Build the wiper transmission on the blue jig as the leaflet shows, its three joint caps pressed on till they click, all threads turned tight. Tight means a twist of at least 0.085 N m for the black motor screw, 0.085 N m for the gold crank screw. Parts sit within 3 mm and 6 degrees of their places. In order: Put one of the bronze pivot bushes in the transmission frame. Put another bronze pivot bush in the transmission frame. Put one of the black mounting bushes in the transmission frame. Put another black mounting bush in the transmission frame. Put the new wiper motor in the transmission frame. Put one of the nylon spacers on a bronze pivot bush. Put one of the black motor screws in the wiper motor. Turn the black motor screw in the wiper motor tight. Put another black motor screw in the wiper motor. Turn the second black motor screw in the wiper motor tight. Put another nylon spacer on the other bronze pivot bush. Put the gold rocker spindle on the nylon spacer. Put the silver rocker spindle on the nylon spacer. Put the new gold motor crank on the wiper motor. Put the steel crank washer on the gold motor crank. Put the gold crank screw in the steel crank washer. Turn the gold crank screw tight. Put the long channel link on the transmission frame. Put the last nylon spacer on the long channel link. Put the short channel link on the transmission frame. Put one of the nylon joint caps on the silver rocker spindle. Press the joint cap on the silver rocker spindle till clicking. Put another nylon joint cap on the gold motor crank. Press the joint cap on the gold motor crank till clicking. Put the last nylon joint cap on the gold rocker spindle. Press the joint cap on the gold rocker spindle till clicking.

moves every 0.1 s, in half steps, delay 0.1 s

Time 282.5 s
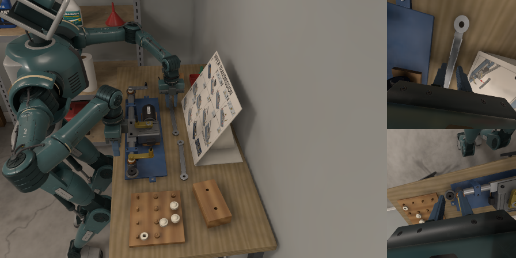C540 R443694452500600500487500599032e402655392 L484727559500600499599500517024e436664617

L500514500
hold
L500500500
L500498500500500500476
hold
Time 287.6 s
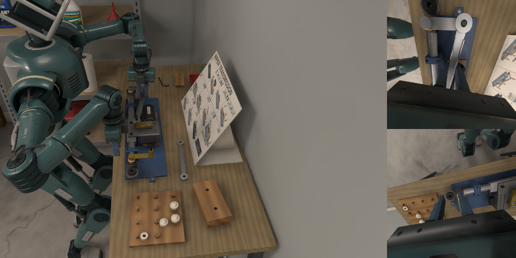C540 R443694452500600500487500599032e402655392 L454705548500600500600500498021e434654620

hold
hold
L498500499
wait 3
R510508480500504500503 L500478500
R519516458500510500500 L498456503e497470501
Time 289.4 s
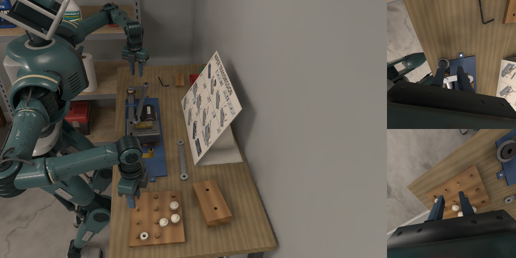C540 R464706407500600501522499598035e391658390 L443701585500600499596500471027e406655648

R536540423498520499500 L481520564500512500500
R529546442499518497500 L489512545502508501500
R518548467499512497500 L495508523502506501500
R507542488500506500500
R503522499500504500500 L500500500
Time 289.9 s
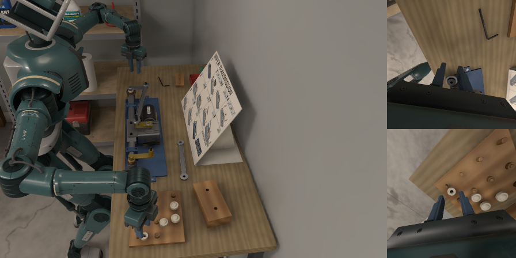C540 R471718391501600501536499593035e396659390 L439706598500600500593500463027e390657655

hold
R500500500
hold
R500502500 L500500500
R502514501
R501526503
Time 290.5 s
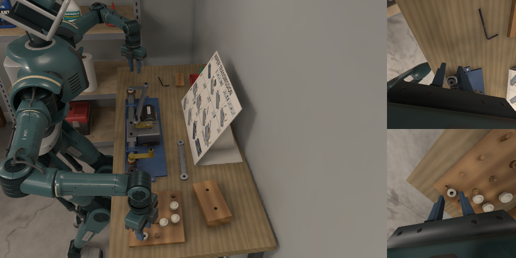C540 R471720391501600501537499593035e396659391 L439705598500600500593500463027e390657655

R499528502
R498524499
R500514500
R500504500
hold
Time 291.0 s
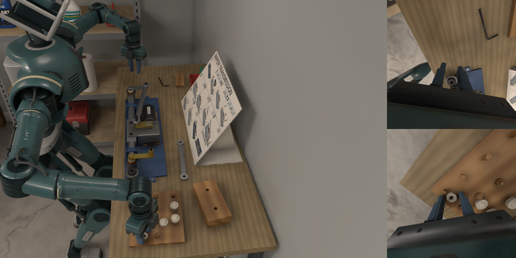C540 R471726392501600501537499593035e397659391 L439705598500600500593500463027e390657655

R498500499498500499465
R500500500
hold
hold
hold
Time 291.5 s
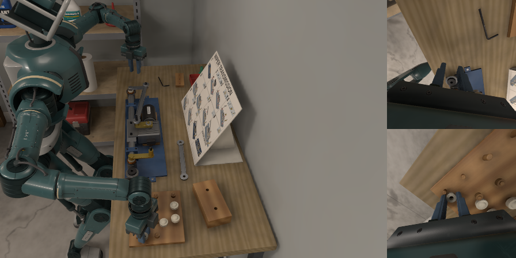C540 R471726391501600500537500593023e397659391 L439705598500600500593500463027e390657655

hold
R500480500
R500458504500496500500
R497444517500486500500
R494440536500476500500
R491442563502470501500
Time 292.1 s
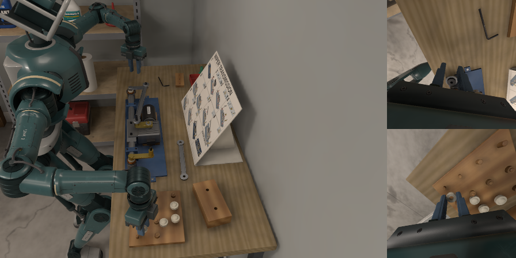C540 R471716394501600500531500595023e395659390 L439705598500600500593500463027e390657655

R488448584501466503500
R486458595499464502500
R484466598500464500500
R483470603502466501500
R483472603502468501500
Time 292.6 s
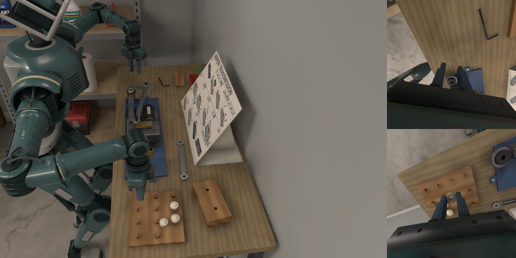C540 R467704418501600499499501600023e396658391 L439705598500600500593500463027e390657655

R485476604502468501500e537488509
R483478603502468501500
R483478603502468501500
R483480603502468501500
R485480604500468500500e561472526
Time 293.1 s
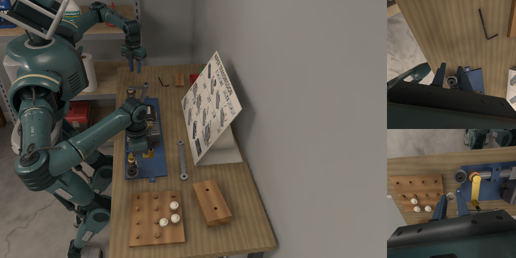C540 R462698446501600500468500595023e408656393 L439706598500600500593500463027e390656655

R485480604500468500500e567462532
R483478603500468500500e572464543
R482482604502466501500
R485482604503466499500
R484486605502466501500
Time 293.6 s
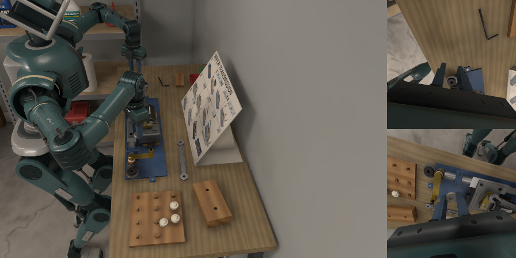C540 R457692475501600500441500580023e427648404 L439705598500600500593500463027e390657655

R484488605502466501500
R483490603502466501500e567476582
R486498588501468498500e552478572
R489506571501474498500
R494518543502482501500
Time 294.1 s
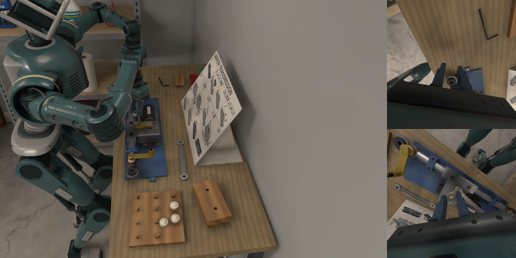C540 R453690501501600500419501558023e446641424 L439706598500600500593500463027e390657655

R497524520502490501500
R500516504
R500506500500498500500
R500500500
hold
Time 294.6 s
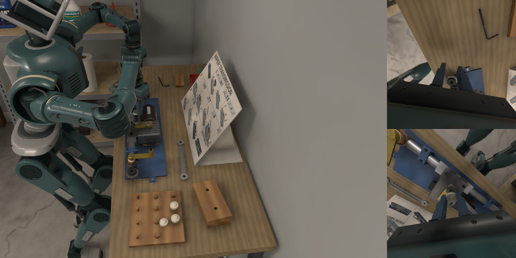C540 R452694505500600501415500553023e449643430 L439705598500600500593500463027e390657655

R500500500
R500506500
R500512500501500498500
R501516498
R499516497
hold
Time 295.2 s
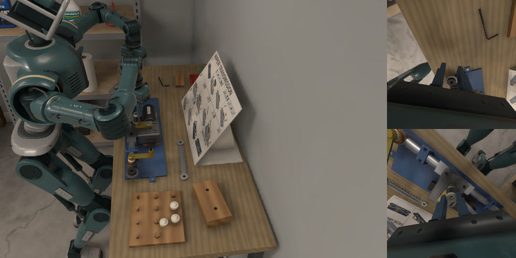C540 R452696505501600501415500553023e449644429 L439705598500600500593500463027e390657655

hold
hold
R500510500
R502520501
R499524502
